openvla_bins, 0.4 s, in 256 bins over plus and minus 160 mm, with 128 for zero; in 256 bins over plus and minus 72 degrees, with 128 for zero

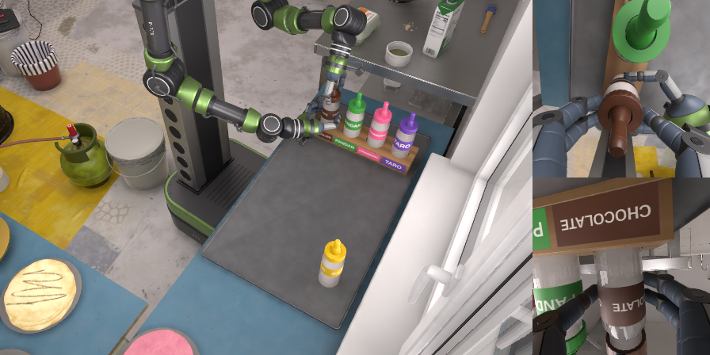R 207 -215 1471, 65 -46 61, -75 -52 41, 48, tips 0 -33 145, 12 32 146, -12 32 146. L 210 -263 1416, 1 60 80, -44 72 -53, 43, tips 0 31 145, 12 -30 146, -12 -30 146. Base. Camera 1137, -1 -61 -79

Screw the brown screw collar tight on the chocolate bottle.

128 128 128 128 128 128 68 128 128 128 128 128 128 128 128 128 128 128 128 128 119 116 98 128 144 131 128 114 130 128 115 130 128 128 128
